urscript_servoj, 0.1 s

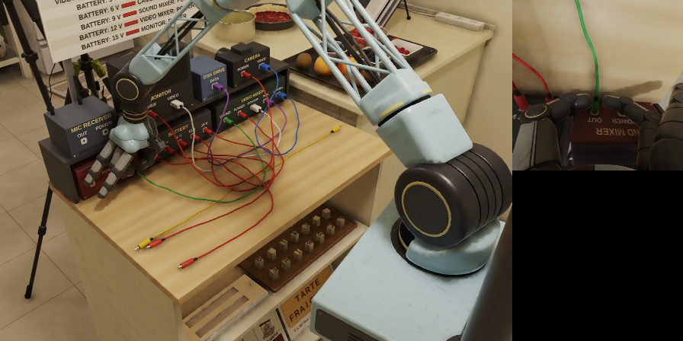R joints 18 52 26 90 -32 36 -63, 848 -5 43, 17 3 -99, 9 100 5, 16, tips 0 -21 158, 30 124 157, 0 18 160, -30 124 157. Torso joints 494. Camera -56 687 832, 48 -65 -59, -81 -59 0
servoj([0.3205, 0.9005, 0.4539, 1.5682, -0.5535, 0.6211, -1.0979])
rq_move(229)
set_thumb([0.000, -0.021, 0.158])
set_index([0.030, 0.124, 0.157])
set_middle([0.000, 0.018, 0.160])
set_ring([-0.030, 0.124, 0.157])
set_torso([0.494])

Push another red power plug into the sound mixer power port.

servoj([0.3224, 0.8922, 0.4559, 1.5754, -0.5523, 0.6226, -1.0982])
rq_move(230)
set_thumb([0.000, -0.020, 0.157])
set_index([0.030, 0.125, 0.157])
set_ring([-0.030, 0.125, 0.157])
